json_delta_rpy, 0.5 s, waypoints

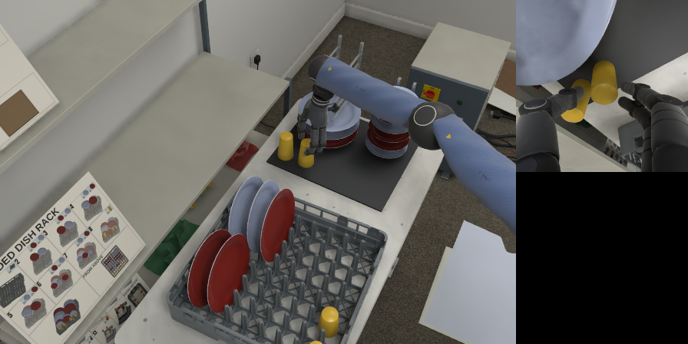R 1060 -467 847, 7 18 -98, -93 36 0, 60, tips 0 -42 177, 15 41 178, -15 41 178. Base. Camera 168 545 2219, 50 -43 -75, -67 -74 -1

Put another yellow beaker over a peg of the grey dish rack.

{"arm": {"position": {"x": 0.7, "y": -0.4, "z": -5.8}, "rotation": {"roll": -0.1, "pitch": -0.2, "yaw": 0.0}, "grip": 0.27, "thumb": {"thumb_x": 0.0, "thumb_y": 11.2, "thumb_z": 0.1}, "index": {"index_x": 0.0, "index_y": -9.3, "index_z": 0.1}, "middle": {"middle_x": 0.0, "middle_y": -10.3, "middle_z": 0.1}}}
